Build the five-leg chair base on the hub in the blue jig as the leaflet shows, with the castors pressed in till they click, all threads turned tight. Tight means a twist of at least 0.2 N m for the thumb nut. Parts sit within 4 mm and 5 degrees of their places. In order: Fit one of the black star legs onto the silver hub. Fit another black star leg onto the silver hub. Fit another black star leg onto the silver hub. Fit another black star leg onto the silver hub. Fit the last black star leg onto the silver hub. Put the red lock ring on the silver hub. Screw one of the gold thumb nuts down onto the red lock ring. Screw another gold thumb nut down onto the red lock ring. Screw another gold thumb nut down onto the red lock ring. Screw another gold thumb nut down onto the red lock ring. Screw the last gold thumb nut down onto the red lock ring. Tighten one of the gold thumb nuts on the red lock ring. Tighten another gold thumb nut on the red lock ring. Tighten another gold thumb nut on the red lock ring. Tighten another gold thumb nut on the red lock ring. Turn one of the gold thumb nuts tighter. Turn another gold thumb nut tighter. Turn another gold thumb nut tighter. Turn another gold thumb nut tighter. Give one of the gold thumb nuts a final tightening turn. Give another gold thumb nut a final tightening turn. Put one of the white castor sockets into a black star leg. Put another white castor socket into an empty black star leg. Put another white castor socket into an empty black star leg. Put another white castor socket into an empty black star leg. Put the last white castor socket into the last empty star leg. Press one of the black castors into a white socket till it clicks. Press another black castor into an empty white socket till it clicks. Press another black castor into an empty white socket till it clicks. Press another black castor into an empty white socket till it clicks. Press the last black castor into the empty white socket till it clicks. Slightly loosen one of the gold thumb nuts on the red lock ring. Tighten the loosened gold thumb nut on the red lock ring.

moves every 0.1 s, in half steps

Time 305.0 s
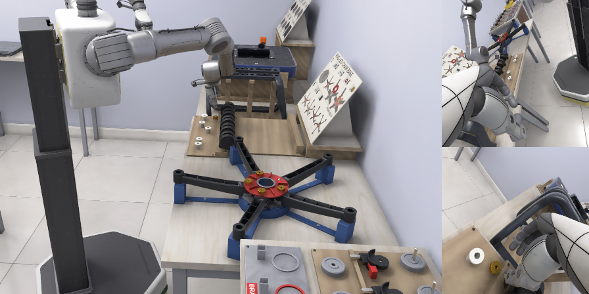C527 R500684724525597504485500599034t514526634i525576636m507576635r489544571e497582630 L411625779500600500447500585004t517464622i519434624m507453580r489457571e335553751

R499518497
hold
hold
hold
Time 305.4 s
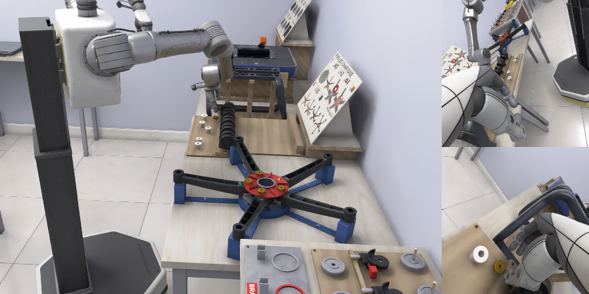C527 R500687725525597504485500599034t514526634i525576636m507576635r489544571e496584630 L411625779500600500447500585004t517464622i519434624m507453580r489457571e335553751

hold
R499498497
R499504497 Le511488506
R498516495500502500500
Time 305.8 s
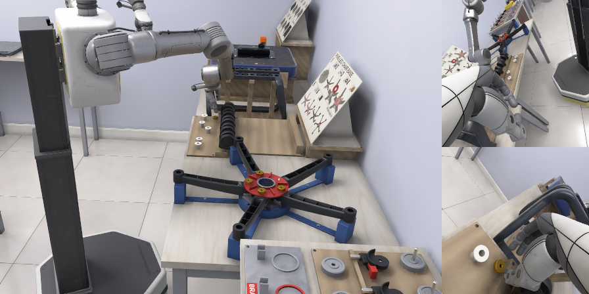C527 R501688725525597504485500599034t514526634i525576636m507576635r489544571e496585630 L411625779500600500447500585004t517464622i519434624m507453580r489457571e335552752

R498524495
R498526495
R500520496
R499518497
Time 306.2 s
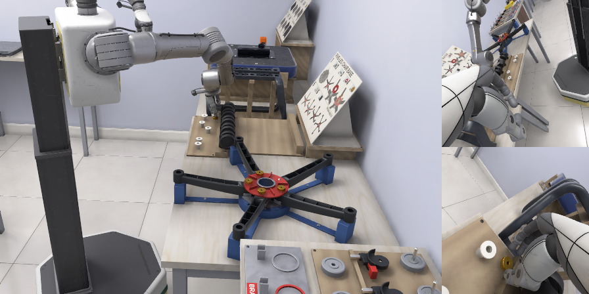C527 R501693724525597504486500599034t514526634i525576636m507576635r489544571e496590630 L411625779500600500447500585004t517464622i519434624m507453580r489457571e335551752

R497516496
R497514496
R497512496
hold
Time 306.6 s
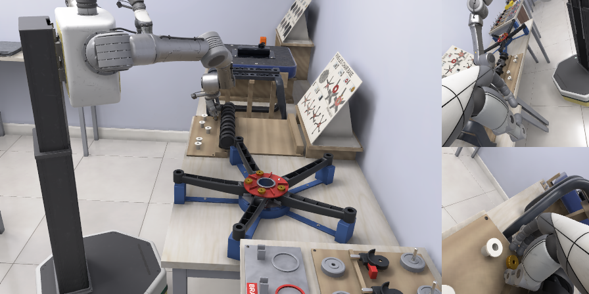C527 R501697724525597504486500599034t514526634i525576635m507576635r489544571e495594630 L411625779500600500447500585004t517464622i519434624m507453580r489457571e335551752

hold
Rt500501500i500498500m500499500
Rt501504500i500495500m500496500
hold
Rt501504500i500494499m500496500
Rt500503500i500494499m500496500
